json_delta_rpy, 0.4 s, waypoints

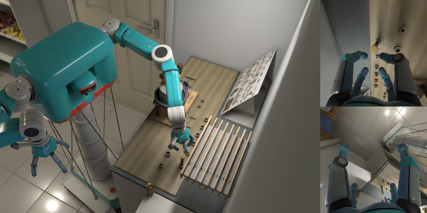R 328 -360 372, 0 0 -100, 0 100 0, 126, tips 0 -73 123, 72 0 123, 0 72 123, -72 0 123. L 609 91 169, 20 4 -98, -55 -82 -15, 40, tips 0 27 123, 27 0 123, 0 -27 123, -27 0 123. Base. Camera 952 -543 1279, -39 52 -76, 79 61 1

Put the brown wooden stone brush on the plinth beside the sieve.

{"right": {"position": {"x": -0.3, "y": -0.1, "z": 0.0}}, "left": {"position": {"x": 13.0, "y": -11.0, "z": -36.1}, "rotation": {"roll": 0.0, "pitch": -0.7, "yaw": 0.0}, "grip": 0.31, "thumb": {"thumb_x": 0.0, "thumb_y": 0.1, "thumb_z": 0.0}, "index": {"index_x": -0.7, "index_y": 0.0, "index_z": -0.1}, "middle": {"middle_x": 0.0, "middle_y": 0.4, "middle_z": -0.1}, "ring": {"ring_x": -0.1, "ring_y": 0.0, "ring_z": -0.1}}}
